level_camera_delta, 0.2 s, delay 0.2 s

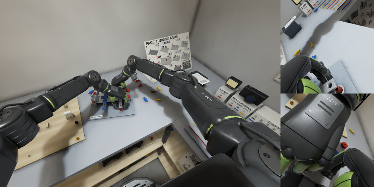R -131 513 502, 0 100 -5, -98 -1 -19, 14, tips 16 32 124, 24 61 125, 7 60 125, -10 43 56, -22 42 51. L -116 516 408, 0 100 0, -98 0 -18, 22, tips 15 -29 124, 24 -65 125, 6 -66 126, -10 -40 66, -21 -39 60. Base. Head -23 46. Camera 575, 0 72 70, 100 0 0

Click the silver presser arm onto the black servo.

R501512499500500499487t503531487i497484494m498486493r500500500l501499501 L500500501500500500499t500500500i500500500m500501500r500500500l500500500 B500500500
